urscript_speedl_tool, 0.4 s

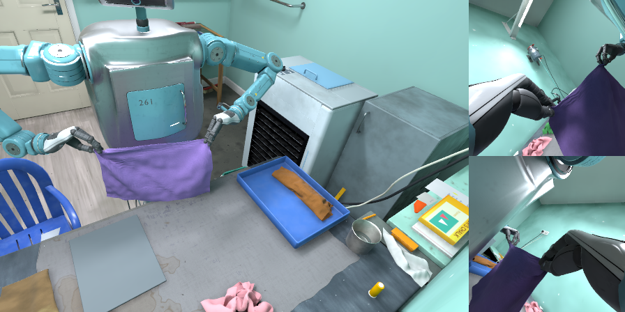R -374 550 648, 87 50 -4, 50 -87 -3, 0, tips 12 45 123, 20 50 125, 4 55 127. L -40 550 735, -46 68 -57, 22 71 67, 0, tips 12 -41 125, 21 -48 125, 5 -50 125. Base. Camera 814, 6 64 77, 100 -9 0

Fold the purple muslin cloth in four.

speedl(in_tool([-0.003, -0.030, 0.017, 0.00, 0.00, 0.00]), a=5) # right
rq_move(255) # right
set_thumb([0.000, 0.000, 0.000]) # right
set_index([0.000, 0.000, 0.000]) # right
set_middle([0.000, 0.000, 0.000]) # right
speedl(in_tool([-0.012, 0.018, 0.028, 0.00, 0.00, 0.00]), a=5) # left
rq_move(255) # left
set_thumb([0.000, 0.000, 0.000]) # left
set_index([0.000, 0.000, 0.000]) # left
set_middle([0.000, 0.000, 0.000]) # left
set_base([0.000, 0.000, 0.000])
